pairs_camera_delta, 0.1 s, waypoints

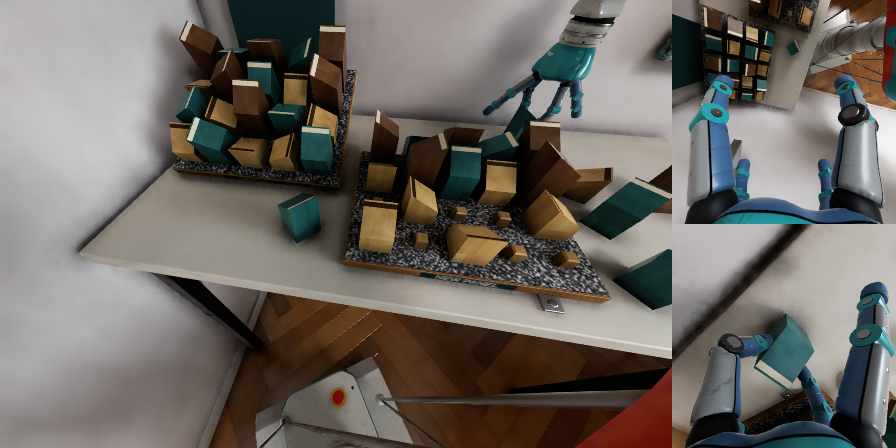R 418 -233 485, 0 64 77, -6 77 -64, 38, tips 0 -25 122, 92 0 112, 0 26 123, -92 0 112. L -157 -350 -12, 0 64 77, 76 50 -42, 126, tips 0 73 123, 73 0 123, 0 -73 123, -73 0 123. Base. Head -23 50. Camera 281, 0 -64 -77

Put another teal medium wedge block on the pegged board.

R: position x=-11 y=-11 z=-24 rotation rx=+0.4 ry=-3.8 rz=-4.6 grip=-14 thumb thumb_x=+0 thumb_y=+18 thumb_z=-8 index index_x=-5 index_y=+0 index_z=+4 middle middle_x=+0 middle_y=-27 middle_z=-14 ring ring_x=+5 ring_y=+0 ring_z=+4 | L: position x=-1 y=+0 z=+0 rotation rx=+0.0 ry=-0.1 rz=-0.1 | base forward=+0 left=+0 turn_left=+0.0 | head pan=+0.1 tilt=-0.1
